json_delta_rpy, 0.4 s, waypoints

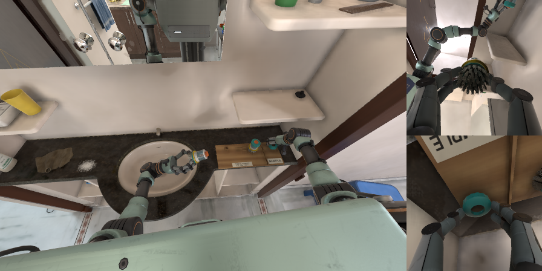R 532 -523 843, 37 -6 -93, 31 95 6, 47, tips 0 -26 148, 12 37 151, -12 39 147. L 423 1 1010, 0 -92 38, 98 -8 -18, 39, tips 0 28 145, 12 -28 146, -12 -28 146. Base. Camera 126 -12 1604, 57 -8 -82, -14 -99 0

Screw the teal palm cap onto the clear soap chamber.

{"right": {"position": {"x": -34.0, "y": 15.8, "z": 48.3}, "rotation": {"roll": 2.1, "pitch": -0.6, "yaw": 0.2}, "grip": 0.25, "thumb": {"thumb_x": 0.0, "thumb_y": 8.1, "thumb_z": -1.8}, "index": {"index_x": 0.0, "index_y": -12.4, "index_z": -1.2}, "middle": {"middle_x": 0.0, "middle_y": -0.1, "middle_z": -0.1}}, "left": {"position": {"x": -0.8, "y": 0.0, "z": 0.4}, "rotation": {"roll": -0.1, "pitch": 0.0, "yaw": 0.0}, "grip": 0.19, "thumb": {"thumb_x": 0.0, "thumb_y": -24.7, "thumb_z": -8.9}, "index": {"index_x": 0.0, "index_y": 19.3, "index_z": -5.8}, "middle": {"middle_x": 0.0, "middle_y": 18.3, "middle_z": -5.4}}, "base": {"forward": -0.1, "left": 0.2, "turn_left": 0.0}}
